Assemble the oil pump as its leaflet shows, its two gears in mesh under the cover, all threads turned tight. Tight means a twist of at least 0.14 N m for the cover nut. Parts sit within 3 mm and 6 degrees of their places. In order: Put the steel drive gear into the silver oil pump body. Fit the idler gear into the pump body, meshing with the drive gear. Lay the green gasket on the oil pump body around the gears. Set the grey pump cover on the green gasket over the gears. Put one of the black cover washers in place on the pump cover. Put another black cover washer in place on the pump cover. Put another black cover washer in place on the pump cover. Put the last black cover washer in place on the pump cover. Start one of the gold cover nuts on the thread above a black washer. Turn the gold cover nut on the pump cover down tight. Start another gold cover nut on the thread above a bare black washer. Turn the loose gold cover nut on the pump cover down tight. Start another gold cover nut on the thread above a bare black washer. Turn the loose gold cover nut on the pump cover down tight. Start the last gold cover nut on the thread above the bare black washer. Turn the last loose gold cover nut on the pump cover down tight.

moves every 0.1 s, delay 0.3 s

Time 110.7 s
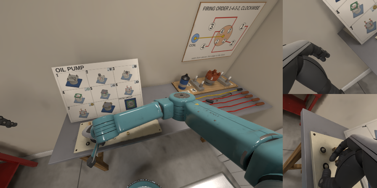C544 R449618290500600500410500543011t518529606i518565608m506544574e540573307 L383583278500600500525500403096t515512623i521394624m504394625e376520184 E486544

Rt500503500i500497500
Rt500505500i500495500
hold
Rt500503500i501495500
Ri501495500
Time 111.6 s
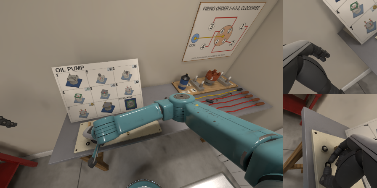C544 R449620291500600500410500543003t518533607i518559608m507544574e540574307 L383583278500600500525500403096t515512623i521394624m504394625e376520184 E486544

Rt501504499i501496499m500500497
Rm500500497
Rt500503499m500500497
Ri500496498m500500497
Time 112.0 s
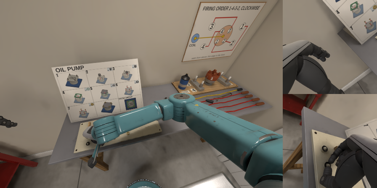C544 R449620291500600500410500543003t518533606i519559607m507544571e540574307 L383583278500600500525500403096t515512623i521394624m504394625e376520184 E486544

Rm500500497
R500499500
R500496500m500500497e499495502
R500491500e499492503
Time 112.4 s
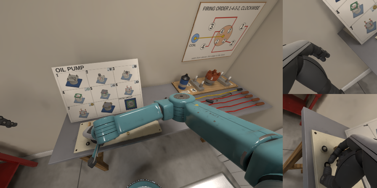C544 R449619291500600500410500543003t518533606i519558608m507544568e540574307 L383583278500600500525500403096t515512623i521394624m504394625e376520184 E486544

R500487500
R500484500m500501498
R500481500
R505483504
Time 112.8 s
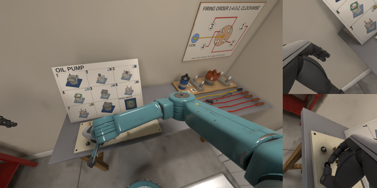C544 R449618291500600500410500543003t518533606i518558608m507544564e540572308 L383583278500600500525500403096t515512623i521394624m504394625e376520184 E486544

R516489510
R529493519
R539493525500499500500
R545492529500498500500e552489510
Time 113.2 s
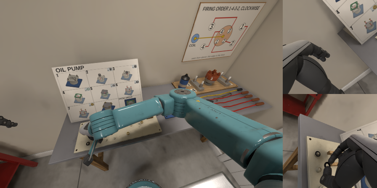C544 R450611291500600500410500543003t518533606i518558608m507545563e540569309 L383583278500600500525500403096t515512623i521394624m504394625e376520184 E486544

R547492530e555486507
R548492531499499499500
R548492531499498499500
R547491531
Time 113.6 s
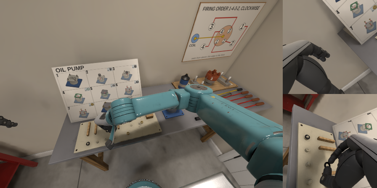C544 R467607302500600500409499541003t518533606i518558608m507545563e563565314 L383583278500600500525500403096t515512623i521394624m504394625e376520184 E486544

R547492530500498500500
R548492530
R548492531500499500500
R547492531500499499500e540482483
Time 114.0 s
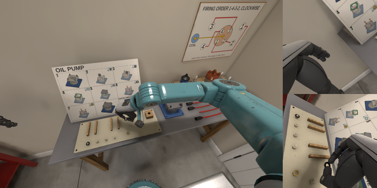C544 R485604313500600500408500539003t518533606i518558608m507545563e580561312 L383583278500600500525500403096t515512623i521394624m504394625e376520184 E486544

R547492531500498499500
R548492531
R548494531500499500500
R548496530500498500500
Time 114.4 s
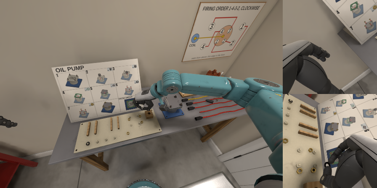C544 R507600328500600500407500537003t518533606i518558608m507545563e602553304 L383583278500600500525500403096t515512623i521394624m504394625e376520184 E486544

R547498530
R540503526500498499500
R528510518500498499500
R515511510
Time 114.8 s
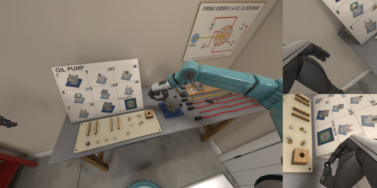C544 R527598341500600500406500535003t518533606i518558608m507545563e612550296 L383583278500600500525500403096t515512623i521394624m504394625e376520184 E486544

R506506504
hold
hold
hold
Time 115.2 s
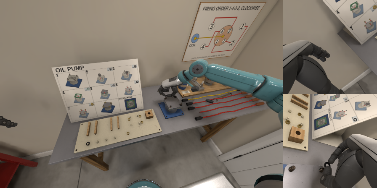C544 R537601347500600500406500533003t518533606i518558608m507545563e614551294 L383583278500600500525500403096t515512623i521394624m504394625e376520184 E486544

R499502500
R499504499
R500505499
R500505500
R500505500
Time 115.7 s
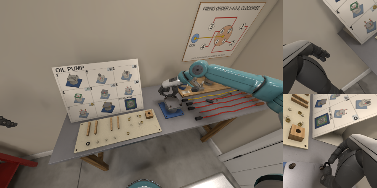C544 R537601347500600500406500533003t518533606i518558608m507545563e614551294 L383583278500600500525500403096t515512623i521394624m504394625e376520184 E486544

R500506500
R500507500
R500508500
R500506500t500504498i501495498
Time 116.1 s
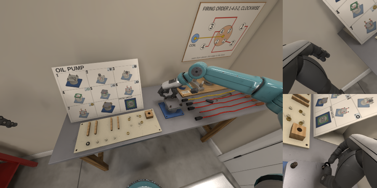C544 R537603347500600500406500533003t518533606i518558608m507545563e614552294 L383583278500600500525500403096t515512623i521394624m504394625e376520184 E486544

hold
hold
Rt500503498i501496498
Rt500501499i500499499
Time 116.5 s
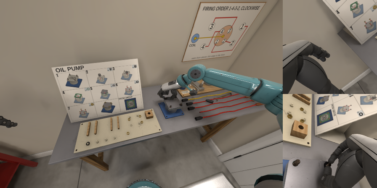C544 R537606347500600500406500533003t518533606i518558608m507545563e614553294 L383583278500600500525500403096t515512623i521394624m504394625e376520184 E486544

Rt500499500i500501500
Rt500498500
Rt500497501i500502500
Rt500497500i499503500
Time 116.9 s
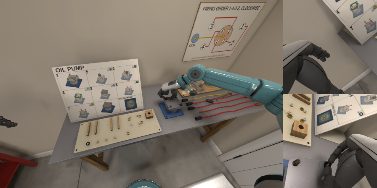C544 R537606347500600500406500533003t518533606i519558608m507545563e614553294 L383583278500600500525500403096t515512623i521394624m504394625e376520184 E486544

R500500500500499500500t500497500i499506500m500499505
Rm500499506
Rm500500506
Rm500500506
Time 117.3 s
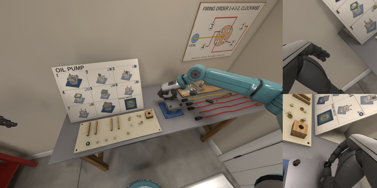C544 R537606347500600500406500533007t518531607i518560608m507545563e614553294 L383583278500600500525500403096t515512623i521394624m504394625e376520184 E486544

Rm500500505
R500496500
R500491500m500500502
R500485500
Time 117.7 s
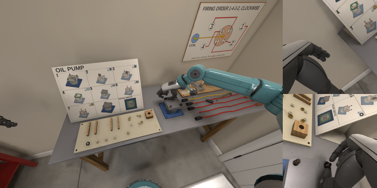C544 R537606347500600500405500532011t518529607i517565608m507544570e614553294 L383583278500600500525500403096t515512623i521394624m504394625e376520184 E486544

R500482500
R493485496
R481492489500501500500e496495505
R467498481
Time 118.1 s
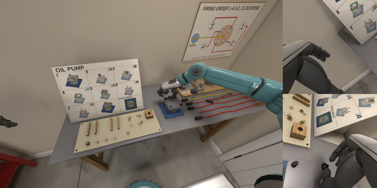C544 R537603347500600500405500533011t518528607i517565608m507544574e614552294 L383583278500600500525500403096t515512623i521394624m504394625e376520184 E486544

R456501474500501500500
R449503469500501500500
R447505468500502500500
R447506468
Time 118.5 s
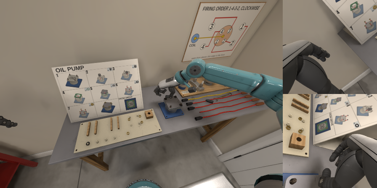C544 R530599343500600500406500533011t518528607i517565608m507544574e612550296 L383583278500600500525500403096t515512623i521394624m504394625e376520184 E486544

R447507468500502501500e463509522
R447508468
R447508468500502501500
R447507468
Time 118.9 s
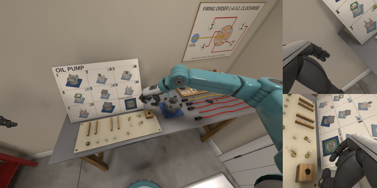C544 R509601330501600500406501535011t518528607i517565608m507544574e601554304 L383583278500600500525500403096t515512623i521394624m504394625e376520184 E486544

R447507467500501500500
R446508468500502500500
R446508468e440510503
R447508468e441508499
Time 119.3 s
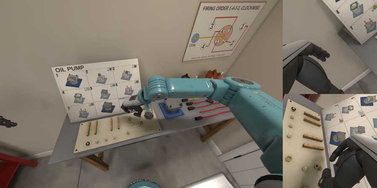C544 R486604316500600500407500538011t518528607i517565608m507544574e582559312 L383583278500600500525500403096t515512623i521394624m504394625e376520184 E486544

R447507468500501501500e441508494
R448508468500502500500
R449506469
R457509474500501501500
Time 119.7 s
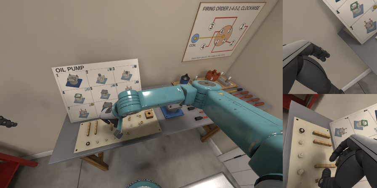C544 R461607301501600500408501539011t518528607i517565608m507544574e550565313 L383583278500600500525500403096t515512623i521394624m504394625e376520184 E486544

R471514482500502501500
R485514491
R494508497
hold
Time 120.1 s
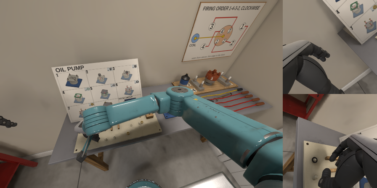C544 R443610291501600500409501541011t518528607i517565608m507544574e534567308 L383583278500600500525500403096t515512623i521394624m504394625e376520184 E486544

hold
hold
R501506500
R501512500500501500500
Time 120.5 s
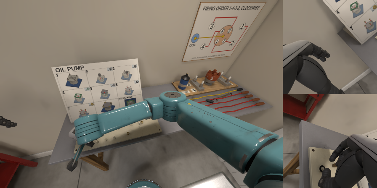C544 R439614288500600500409500543011t518528607i517565608m507544574e530570305 L383583278500600500525500403096t515512623i521394624m504394625e376520184 E486544

R501514500
R500512500
R500507500
hold
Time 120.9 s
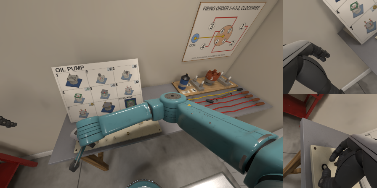C544 R439618288500600500410500543011t518528607i517565608m507544574e530572304 L383583278500600500525500403096t515512623i521394624m504394625e376520184 E486544

hold
Rt500505500i501495500
hold
Ri501495500
Rt500502500i500495500
